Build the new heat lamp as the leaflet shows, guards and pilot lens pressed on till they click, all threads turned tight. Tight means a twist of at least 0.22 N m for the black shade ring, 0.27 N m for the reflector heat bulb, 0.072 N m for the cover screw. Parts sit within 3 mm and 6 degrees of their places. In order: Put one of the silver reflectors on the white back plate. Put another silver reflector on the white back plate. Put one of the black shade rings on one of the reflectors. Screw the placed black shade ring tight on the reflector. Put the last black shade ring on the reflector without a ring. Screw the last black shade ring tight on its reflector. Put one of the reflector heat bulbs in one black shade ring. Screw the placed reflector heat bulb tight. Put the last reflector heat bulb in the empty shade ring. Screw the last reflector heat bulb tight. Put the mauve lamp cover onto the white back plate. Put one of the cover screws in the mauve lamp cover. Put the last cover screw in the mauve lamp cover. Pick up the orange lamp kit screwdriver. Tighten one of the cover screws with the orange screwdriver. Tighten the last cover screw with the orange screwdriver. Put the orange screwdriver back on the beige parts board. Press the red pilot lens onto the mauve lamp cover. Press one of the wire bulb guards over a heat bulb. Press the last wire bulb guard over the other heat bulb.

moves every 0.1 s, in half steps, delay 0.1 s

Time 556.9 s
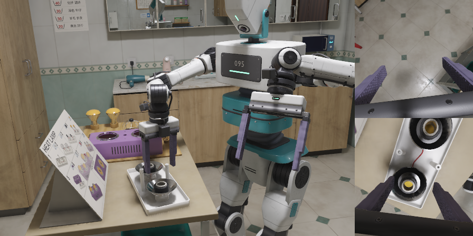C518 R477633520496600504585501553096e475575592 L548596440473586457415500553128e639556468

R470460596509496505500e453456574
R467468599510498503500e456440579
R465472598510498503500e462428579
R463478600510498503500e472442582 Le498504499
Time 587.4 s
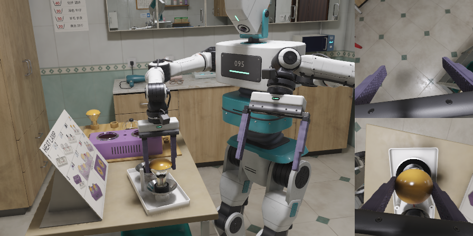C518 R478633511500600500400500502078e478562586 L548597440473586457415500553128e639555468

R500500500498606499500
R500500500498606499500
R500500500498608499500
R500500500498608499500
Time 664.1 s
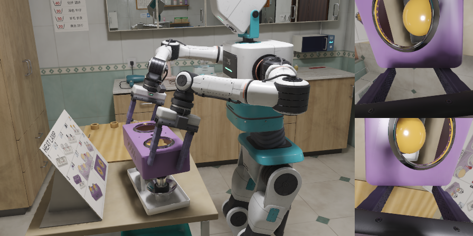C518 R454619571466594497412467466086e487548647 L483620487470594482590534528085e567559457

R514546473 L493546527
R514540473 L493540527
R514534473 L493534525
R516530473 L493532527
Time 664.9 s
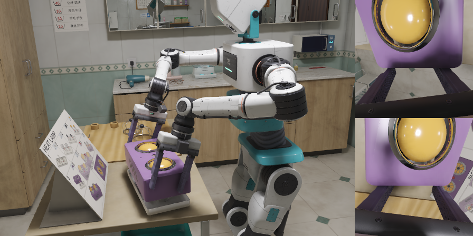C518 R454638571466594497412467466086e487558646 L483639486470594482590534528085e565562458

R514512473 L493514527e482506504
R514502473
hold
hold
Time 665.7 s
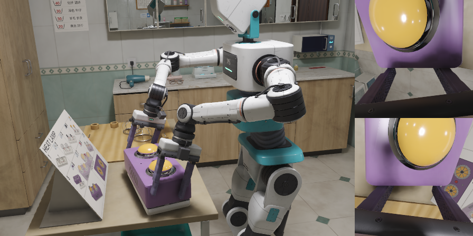C518 R452643570466594495413467463086e487561645 L484644487471594481589534531085e564563458

hold
R514496473
hold
R510496470496498499500 L497494528502496501500
R508498469494496498500 L501494527502494501500
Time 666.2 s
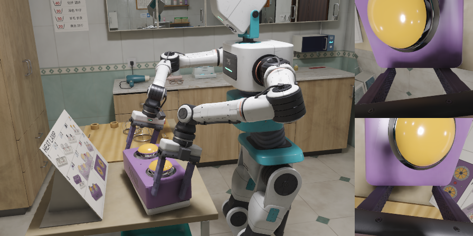C518 R451643570466594495414467462086e487561645 L484644487471594480588534532085e564563458

hold
R514496473496500501500
hold
hold
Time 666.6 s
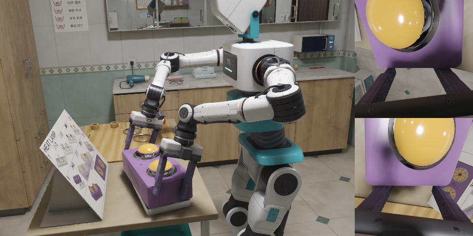C518 R450644570466594493415467460086e487561645 L486644487471594479587534534085e564563458

R512500470496500499500 L494502523504498501500
R511502466498498499500 L494506521
R513506468 L492508523
R516508471 L491508525
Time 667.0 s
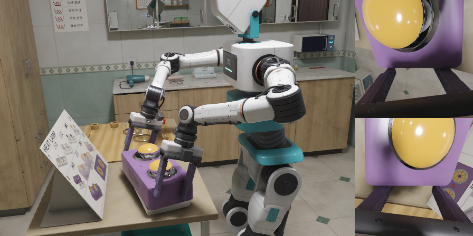C518 R449645569466594494415467459086e487562644 L486646487472594479587534535085e564564458

R518510472 L491514525
R518514472 L493518525502500501500
R518516472 L493520525
hold
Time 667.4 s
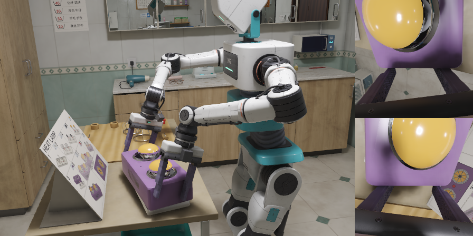C518 R449645569466594493415467459086e487563644 L486646487471594480587535536084e564564458

hold
hold
R518508472 L493506525
R518500472 L493498525
R518492472 L491490525
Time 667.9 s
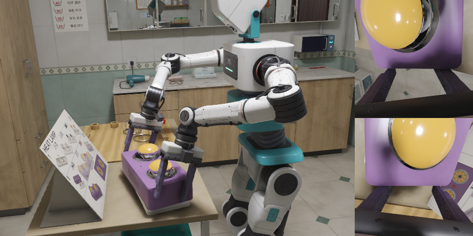C518 R449645569466594493415467459086e487562644 L486646487471594480587534536084e564564458

R519488474496502499500 L491482525
R517486474 L491482525
hold
hold
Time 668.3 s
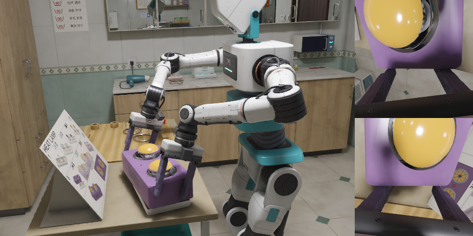C518 R450644569467594493415467459086e487562645 L486645487472594479587534535084e565564458

hold
R516492471 L488492522502502501500
R522486471498504501500 L487490519502504501500
R522486471498504501500
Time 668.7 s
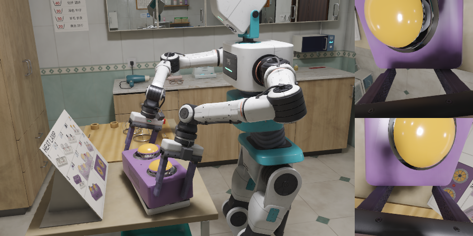C518 R450644569466594494415467460086e487561644 L486644487471594479588534534084e565563458

hold
hold
R513494475 L488494528
R510494478 L485496531
L485498531504500501500
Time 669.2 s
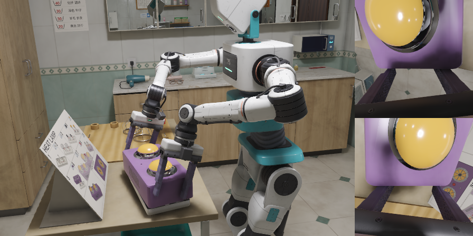C518 R451643569466594495414467460086e487561644 L486644487471594480588534534084e565563458

hold
hold
hold
R513498468496498499500 L494498523502498501500
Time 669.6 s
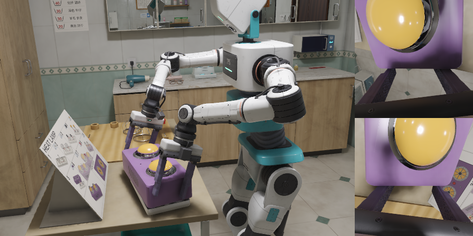C518 R450643570466594495414467460086e487561645 L485644487471594480588534534084e564564458

R513504466 L494504521
R515508469 L494506523502498501500
R514510471496500499500 L493508525
R516510471 L491508527
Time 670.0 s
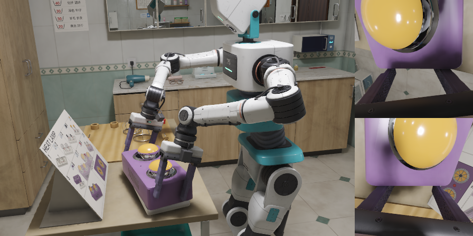C518 R449645569466594494415467459086e487562644 L486646487471594480587534535084e564564458

R518514472 L491512527502500501500
hold
hold
R517506474 L491504525
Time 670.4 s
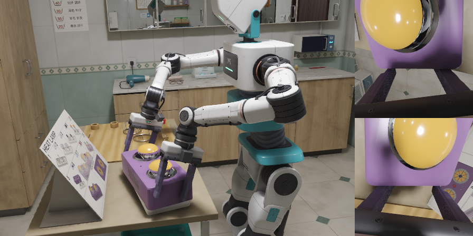C518 R449645569466594493415467459086e487563644 L486646487471594480587534535084e564564458

R517498474 L491496525
R517494474496502499500 L491488525
R517486474 L491482525
L491482525
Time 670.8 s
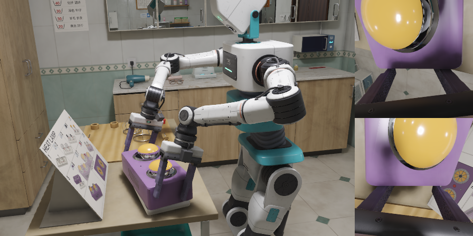C518 R450645569467594493415467459085e487562645 L486645487472594480587534535085e564564458

hold
R516494473
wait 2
R516492471 L492492523
R518490470
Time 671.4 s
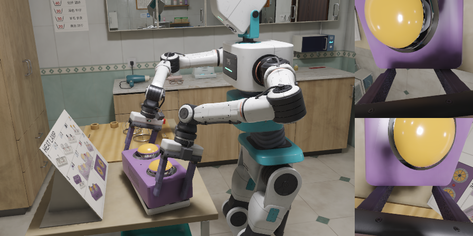C518 R450644569467594493415467459086e487562645 L486644487472594479587534535085e564564458

L492492523
hold
hold
hold
R517490476498504501500 L484496523503502503500
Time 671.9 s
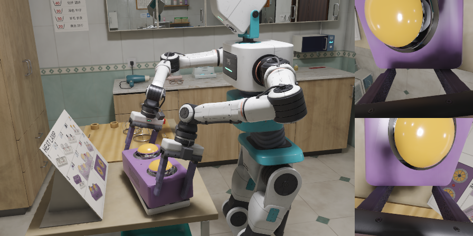C518 R450644569467594493415467459086e487562645 L486644487472594479587534535085e565564458

R513488476 L481496526
L483492526502502501500
R513492475496502499500 L485492525
hold
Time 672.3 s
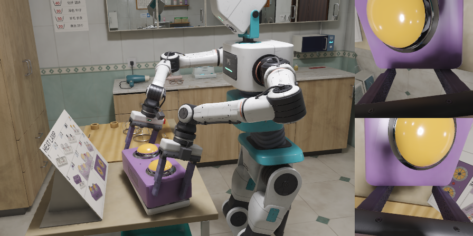C518 R450643570466594495414467461086e487561645 L485644487471594480588534533085e564564458

hold
R520496472496502499500 L493496525
R522500473 L493498525502502501500
R525504476496504499500 L493504525
R521506475 L493506527
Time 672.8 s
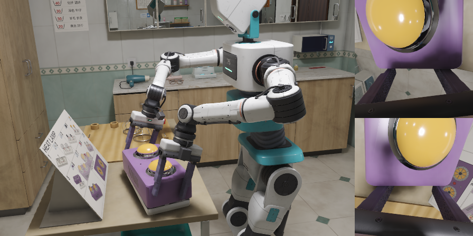C518 R451644570466594495414467461086e487561645 L485645487471594480588534533085e564564458

R517506474 L491506527
R516506471 L491506527
R516508471 L491508527
R516514471 L491512527
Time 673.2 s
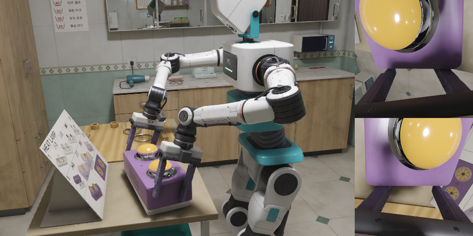C518 R451645570466594495414467462086e487562645 L485646487471594480588534532085e564564458

hold
L491512525502500501500
hold
hold
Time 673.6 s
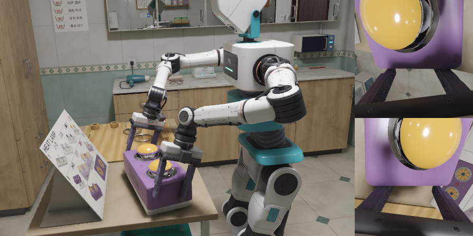C518 R451645570466594494414467462085e487562645 L485646487471594481588534533085e564564458

R516506473 L491504525
R516498473 L491496525
R518490472 L489488524500502500500
R516486473496502499500 L489480524
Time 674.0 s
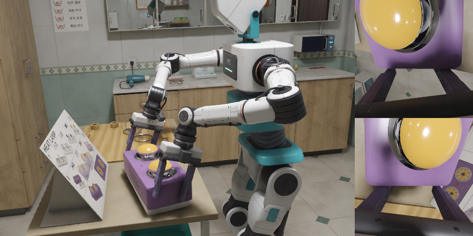C518 R451645570466594495414467462085e487562645 L485646487471594481588534532085e564564458

R516486473
L491490527
hold
hold
R523492475498506501500 L487496525501504502500
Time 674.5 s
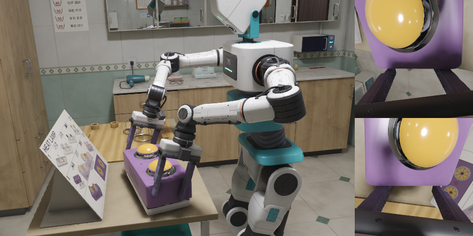C518 R451644570466594495413467462085e487561645 L485644487471594481589534532085e564564458

R525494478498508501500 L482500522503508503500
R521502475496506499500 L486504523
R517506474 L489506526502502501500
R515508475 L490506528
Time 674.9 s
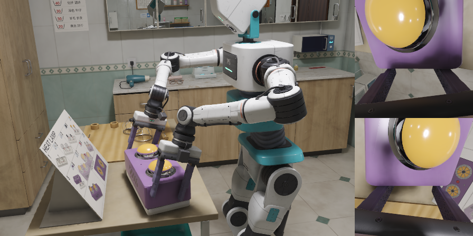C518 R453644571466594496413467465085e487561645 L484645486470594482589534529085e565564458

R514508473 L491506527
R514510473 L493508527
R516514473 L493512527
L493514527
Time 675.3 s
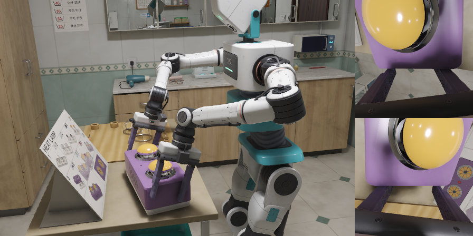C518 R453645571466594496412467465085e487562645 L483646486470594482589534529085e564564458

hold
hold
R516504473 L493502527
R516496473 L493494527
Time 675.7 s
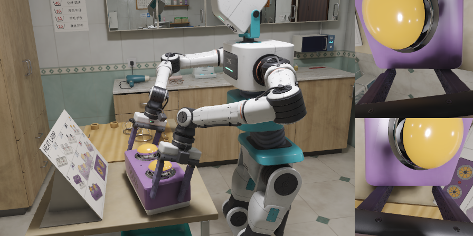C518 R453645571466594495412467465085e487562645 L483646487470594482589534529085e564564458

R513490475 L491490527
R513488475 L490488528
R513494475 L490492528
R513500475 L490498528
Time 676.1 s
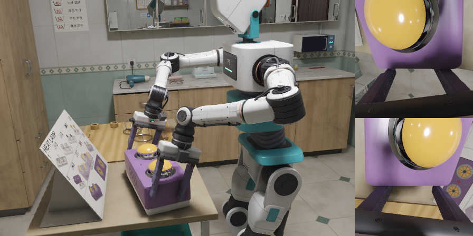C518 R453645571466594496412467465085e487562646 L483646487470594482589534529085e564564458

R514504473 L491504527
R514504473 L491504527
R516502473
hold
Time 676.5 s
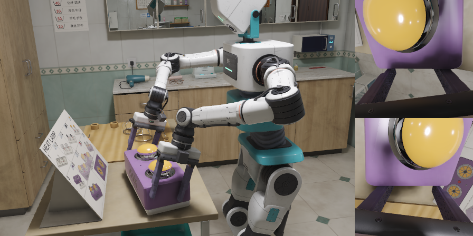C518 R452645571466594496412467465085e487562645 L483646487470594482589534529085e563565458

hold
R517500474 L493500527
L495498526
R518500472
hold
R517500474 L495500526
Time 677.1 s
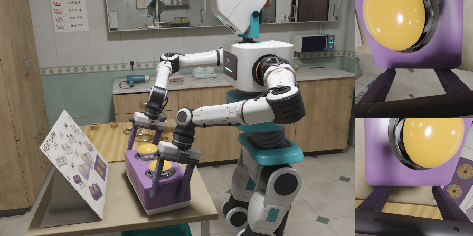C518 R453645571466594496412466465085e487562646 L483646487470594482589534529085e564565458

R519500474
R517500474 L495500528
hold
R516500473 L493500527
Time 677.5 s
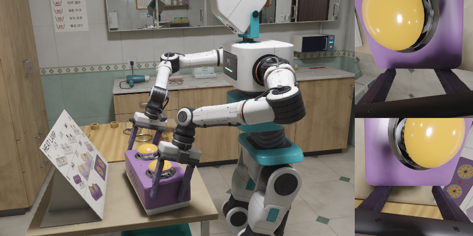C518 R453645571465594496413466465085e487562646 L483646487470593482589535529085e564565458

R514500473 L491498527
hold
R514500471 L491498525
hold
R516500471 L494498523
hold
R518500472 L495498526
hold
R517500474 L495498528
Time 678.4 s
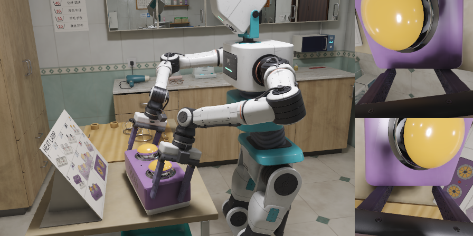C518 R453645571465594496413466465085e487562646 L483647487469593482589535529085e564565458

L493498527e478494504
L491500527e478496504
R516500473
hold
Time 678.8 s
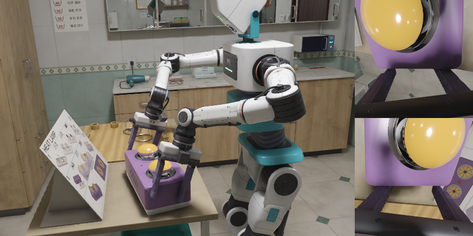C518 R453645571465594496413466465085e487562646 L483647487469593482589535529085e564564458

hold
R516504473 L493502527
R516508473 L493506527
R516512473 L493510527
R516516473 L493512527
L491510527
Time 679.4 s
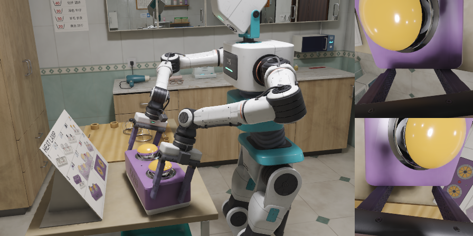C518 R453646571464593495413465465086e487563646 L484648487468593481589536529085e564564458

hold
hold
hold
R513498481 L495496519
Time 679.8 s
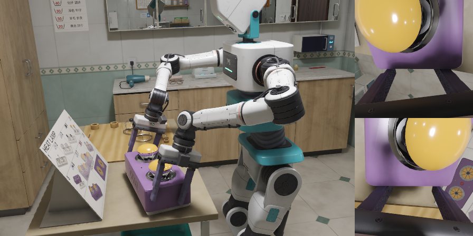C518 R453648571466594496413466465085e487563645 L483649487470594482589535529085e563564458

R511496489 L497496512
R507494498 L502494501
R502492507 L505490491
R498480514 L506478485
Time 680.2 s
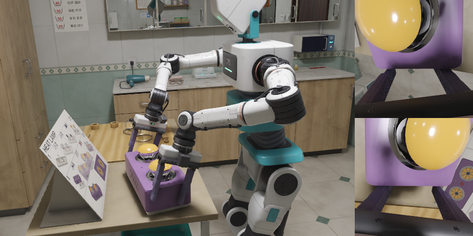C518 R453647571466594494412466465085e487563647 L484648486469594483589534529085e565564458

R494468515 L504468486
R495454511 L503454490
R498446506 L504446493
R499452502 L501452496
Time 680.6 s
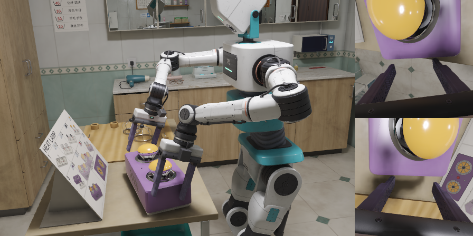C518 R453639574466594495412466466085e487558650 L485640484469594483589535529085e569562457

R500464500 L501466498
R500482500 L500482500
hold
R500500500
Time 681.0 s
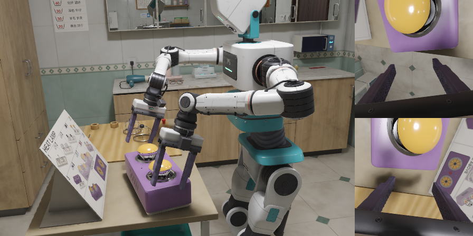C518 R453632574466594495412466466085e487555650 L485634484470594483589534529085e570561457

hold
R501500504 L498498499
R507502520496506499500 L499482496
R516506542490512497460 L500462492
R524508564485518496460e505498582 L502444494
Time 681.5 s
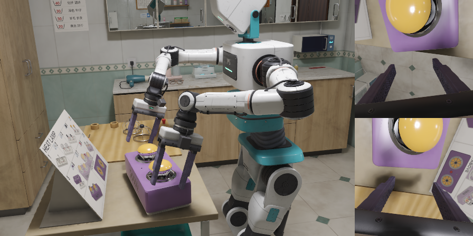C518 R453633576466594494411466468085e487555653 L485632483469594483589534529085e570561457

R529510578481524493460 L502430499
R531510585479526492500 L501426504
R532512587479526492460 L500430508
R531512587479524492465 L498446506
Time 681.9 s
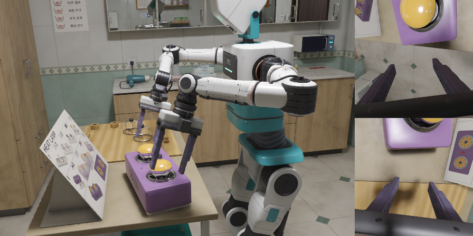C518 R460635594468594485406467491046e491557681 L485615483469594483589535529085e570558457

R531510587479524492500 L499462502e496488501
R533510585479526492500 L500482500e498488501
R533510585479526492500 L500494500
R531512587482526491500
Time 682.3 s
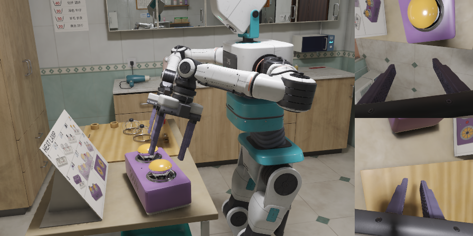C518 R467637614469592476405472515020e506561705 L485608484469594483589534529085e569556457

R531510587481526493500
R531510587479524492500
R530510589479524492500
R530510589479526492500
